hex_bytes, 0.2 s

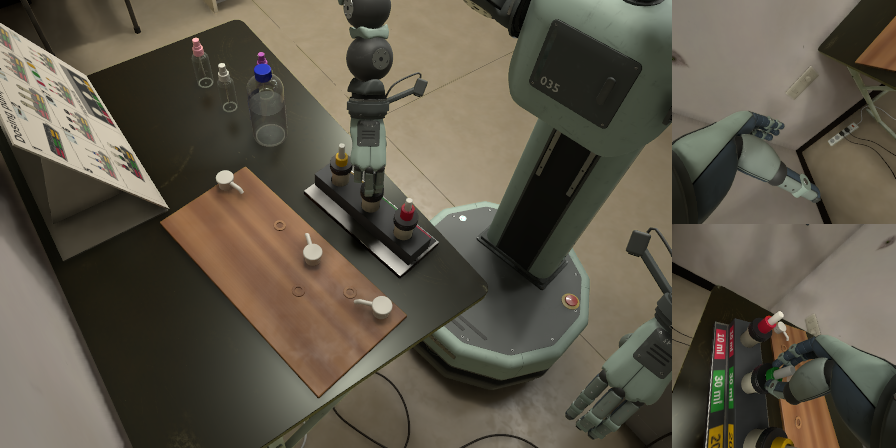R 71 714 568, 2 100 0, -3 0 -100, 15, tips 13 25 104, 20 53 106, 5 53 105, -9 35 50. L 310 612 194, 0 100 0, 73 0 69, 81, tips 13 10 103, 18 -89 104, 3 -89 105, -11 -90 102. Base. Camera 827, 1 83 56, 100 -1 0

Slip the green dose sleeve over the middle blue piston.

7FF80381C800800800FED800800800800800800800800800800800800800800800800800800000800800800800800800800800800800800800800800800
